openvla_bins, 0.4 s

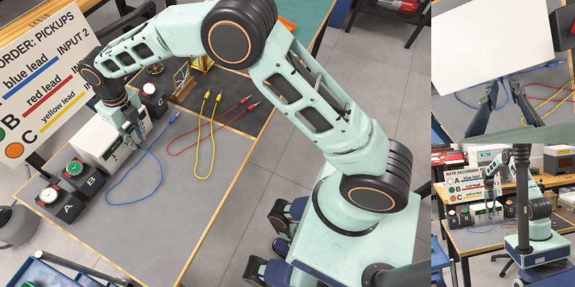R -245 -14 814, 3 55 83, 54 -71 45, 28. Base. Camera 745, -3 -55 -83

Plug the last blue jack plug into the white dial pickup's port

172 110 119 132 175 202 88 128 128 128
